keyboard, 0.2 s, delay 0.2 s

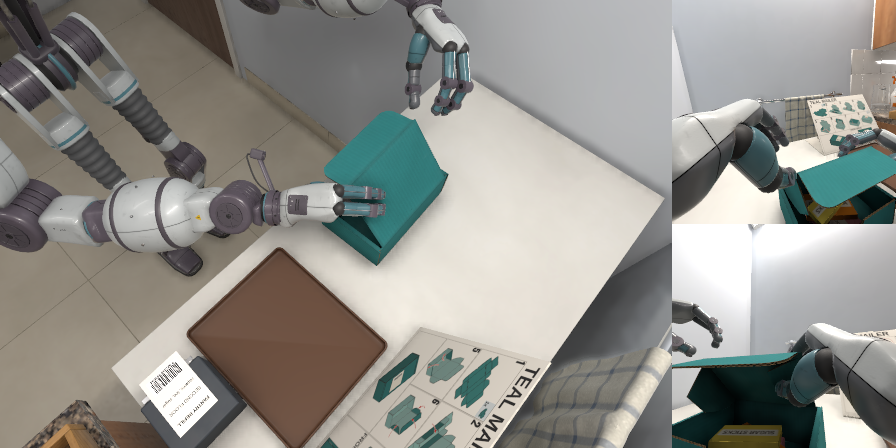R 65 682 393, 88 42 24, 48 -73 -48, 4, tips 21 47 152, 30 71 154, 5 70 153. L 168 600 554, -14 74 -66, -61 46 64, 40, tips 22 -28 153, 30 -88 155, 6 -89 155. Base. Camera 820, 0 89 45, 100 0 0

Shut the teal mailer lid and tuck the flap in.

R> x4 L> a7 r3 s9 i7 q1 j1
